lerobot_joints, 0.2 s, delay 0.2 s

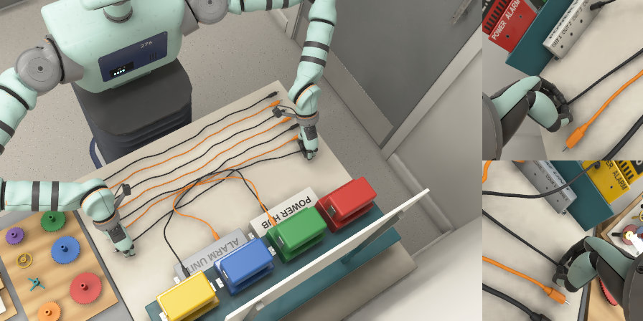R joints 68 74 -74 123 63 -74 99, 482 -230 0, -4 0 -100, 100 2 -4, 0, tips 15 30 91, 16 45 92, 5 37 62. L joints 66 91 -80 119 63 -47 73, 478 342 0, -3 0 -100, -100 9 3, 0, tips 15 -30 90, 17 -45 92, 5 -36 62. Torso joints 220. Base. Camera 865 -222 1290, -32 27 -91, 51 86 8
{"right_j1.pos": 67.7, "right_j2.pos": 74.2, "right_j3.pos": -74.4, "right_j4.pos": 123.3, "right_j5.pos": 62.8, "right_j6.pos": -74.0, "right_j7.pos": 98.7, "right_grip.pos": 0, "right_thumb_x.pos": 14.5, "right_thumb_y.pos": 30.0, "right_thumb_z.pos": 90.6, "right_index_x.pos": 15.6, "right_index_y.pos": 44.7, "right_index_z.pos": 92.3, "right_middle_x.pos": 5.1, "right_middle_y.pos": 37.1, "right_middle_z.pos": 62.0, "left_j1.pos": 66.1, "left_j2.pos": 91.5, "left_j3.pos": -79.9, "left_j4.pos": 118.7, "left_j5.pos": 62.6, "left_j6.pos": -46.8, "left_j7.pos": 73.2, "left_grip.pos": 0, "left_thumb_x.pos": 14.9, "left_thumb_y.pos": -30.0, "left_thumb_z.pos": 90.1, "left_index_x.pos": 16.6, "left_index_y.pos": -44.9, "left_index_z.pos": 91.6, "left_middle_x.pos": 5.3, "left_middle_y.pos": -36.3, "left_middle_z.pos": 62.0, "t1.pos": 220.2, "forward.pos": 0.0, "left.pos": 0.0, "turn_left.pos": 0.0}

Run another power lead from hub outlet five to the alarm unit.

{"right_j1.pos": 69.8, "right_j2.pos": 74.1, "right_j3.pos": -73.9, "right_j4.pos": 124.1, "right_j5.pos": 65.7, "right_j6.pos": -74.9, "right_j7.pos": 97.1, "right_grip.pos": 0, "right_thumb_x.pos": 17.5, "right_thumb_y.pos": 50.4, "right_thumb_z.pos": 77.1, "right_index_x.pos": 19.7, "right_index_y.pos": 26.5, "right_index_z.pos": 76.9, "right_middle_x.pos": 5.2, "right_middle_y.pos": 37.1, "right_middle_z.pos": 57.3, "left_j1.pos": 68.1, "left_j2.pos": 92.2, "left_j3.pos": -79.5, "left_j4.pos": 120.0, "left_j5.pos": 66.0, "left_j6.pos": -47.8, "left_j7.pos": 70.5, "left_grip.pos": 0, "left_thumb_x.pos": 18.3, "left_thumb_y.pos": -52.1, "left_thumb_z.pos": 76.1, "left_index_x.pos": 20.5, "left_index_y.pos": -25.5, "left_index_z.pos": 75.5, "left_middle_x.pos": 5.3, "left_middle_y.pos": -36.3, "left_middle_z.pos": 56.8, "t1.pos": 220.2, "forward.pos": 0.1, "left.pos": 0.0, "turn_left.pos": 0.0}
